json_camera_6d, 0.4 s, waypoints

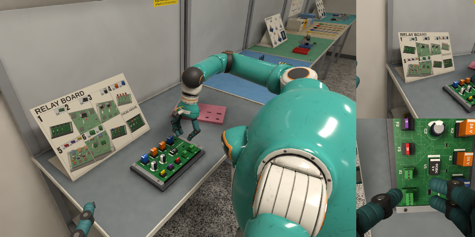R 25 62 871, -10 85 51, -79 -38 48, 30, tips 0 -24 145, 12 23 146, -12 23 147. L -217 174 354, -37 -45 81, 92 -26 28, 126, tips 0 75 145, 12 -74 147, -12 -74 147. Base. Camera 664, -1 -84 -55
{"right": {"position": [0.025, 0.062, 0.871], "rotation": [-0.609, 0.356, -0.708, -0.787, -0.384, 0.484], "gripper": 0.030, "thumb": [0.000, -0.024, 0.145], "index": [0.012, 0.023, 0.146], "middle": [-0.012, 0.023, 0.147]}, "left": {"position": [-0.217, 0.174, 0.354], "rotation": [-0.085, -0.856, -0.510, 0.924, -0.259, 0.280], "gripper": 0.126, "thumb": [0.000, 0.075, 0.145], "index": [0.012, -0.074, 0.147], "middle": [-0.012, -0.074, 0.147]}, "base": [0.000, 0.000, 0.000]}

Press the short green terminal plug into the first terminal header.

{"right": {"position": [0.025, -0.018, 0.884], "rotation": [-0.502, -0.182, -0.846, -0.772, -0.347, 0.533], "gripper": 0.112, "thumb": [0.000, -0.067, 0.146], "index": [0.012, 0.068, 0.147], "middle": [-0.012, 0.067, 0.147]}, "left": {"position": [-0.216, 0.173, 0.355], "rotation": [-0.085, -0.857, -0.508, 0.924, -0.259, 0.281], "gripper": 0.126, "thumb": [0.000, 0.075, 0.145], "index": [0.012, -0.074, 0.147], "middle": [-0.012, -0.074, 0.147]}, "base": [0.000, 0.000, 0.000]}
